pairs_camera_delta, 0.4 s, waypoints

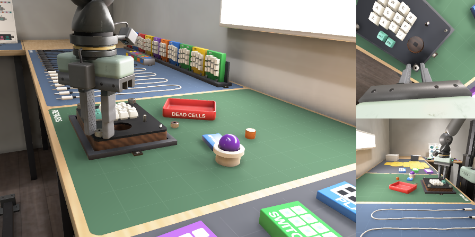R -130 17 514, -3 94 33, 93 15 -34, 24. Base. Camera 235, 3 -94 -34

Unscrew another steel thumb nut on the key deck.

position x=+0 y=+0 z=+0 rotation rx=+0.2 ry=-3.8 rz=-1.4 | base forward=+0 left=+0 turn_left=+0.0
